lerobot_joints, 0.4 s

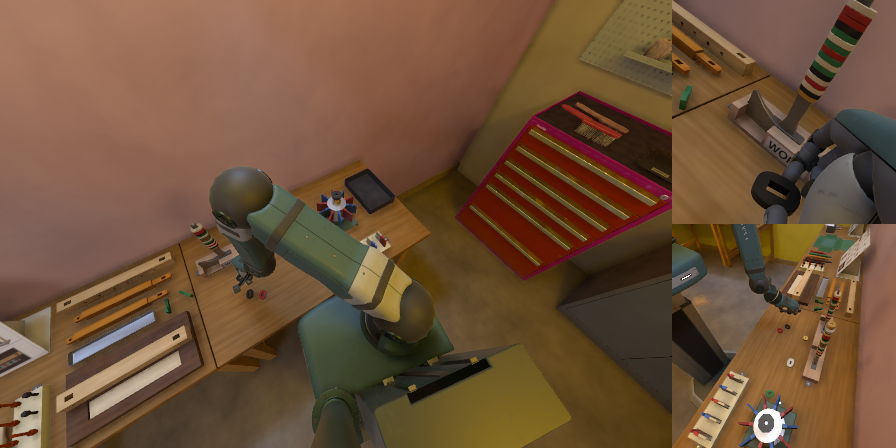R joints -44 55 119 -34 25, 403 373 141, -11 25 -96, 91 41 0, 13, tips 17 27 106, 17 65 108, 6 44 69. Torso joints 780. Base. Camera 6 150 978, 50 -18 -84, -33 -94 0
{"j1.pos": -44.2, "j2.pos": 55.2, "j3.pos": 118.6, "j4.pos": -33.5, "j5.pos": 25.2, "grip.pos": 13, "thumb_x.pos": 16.9, "thumb_y.pos": 26.5, "thumb_z.pos": 106.2, "index_x.pos": 17.4, "index_y.pos": 64.7, "index_z.pos": 108.3, "middle_x.pos": 6.4, "middle_y.pos": 43.8, "middle_z.pos": 68.8, "t1.pos": 780.0, "forward.pos": 0.0, "left.pos": 0.0, "turn_left.pos": 0.0}

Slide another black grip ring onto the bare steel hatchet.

{"j1.pos": -40.6, "j2.pos": 48.1, "j3.pos": 109.1, "j4.pos": -18.0, "j5.pos": 28.2, "grip.pos": 11, "thumb_x.pos": 16.5, "thumb_y.pos": 26.8, "thumb_z.pos": 105.5, "index_x.pos": 17.5, "index_y.pos": 61.5, "index_z.pos": 107.2, "middle_x.pos": 6.4, "middle_y.pos": 43.8, "middle_z.pos": 69.3, "t1.pos": 780.0, "forward.pos": 0.1, "left.pos": 0.0, "turn_left.pos": 0.0}
